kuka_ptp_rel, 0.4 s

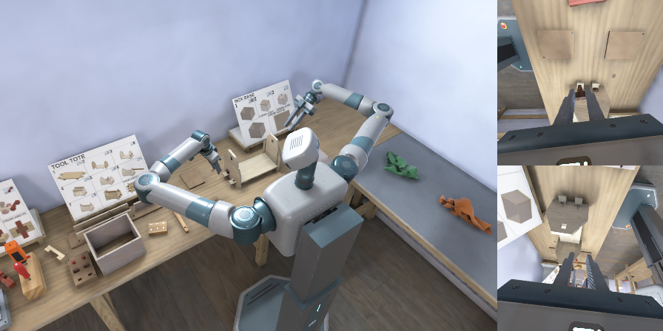R joints 105 74 -100 98 131 -76 -68, 552 -373 1182, 3 64 -77, -100 5 -1, 30. L joints 85 33 -86 105 90 -74 -11, 596 56 1063, 3 -31 -95, 99 14 -1, 25. Torso joints 812. Base. Camera -495 649 2342, 57 -41 -71, -57 -82 3

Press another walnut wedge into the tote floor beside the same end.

R: PTP_REL {A1 0.01, A2 -0.03, A3 -0.02, A4 0.22, A5 -0.11, A6 0.16, A7 0.20}
L: PTP_REL {A1 -4.80, A2 -7.23, A3 -2.03, A4 -7.79, A5 -2.16, A6 3.33, A7 -8.67}
L: GRIP(0.0)
